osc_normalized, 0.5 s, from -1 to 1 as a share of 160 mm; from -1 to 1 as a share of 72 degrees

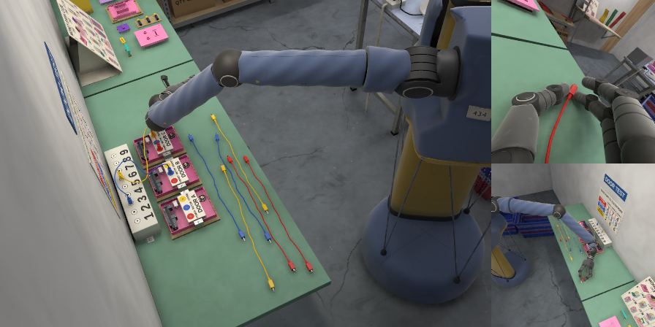R -271 -1099 23, -90 16 -40, -3 91 42, 12, tips 0 -17 176, 15 25 178, -15 11 176. Base. Camera 1211 -521 1375, -61 -15 -78, -14 99 -8

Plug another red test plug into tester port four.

[0.000, -0.002, -0.003, 0.000, 0.000, 0.000, 1.00, 0.000, 0.047, -0.025, 0.000, 0.000, 0.000, 0.006, -0.044, -0.029, 0.000, 0.000, 0.000]
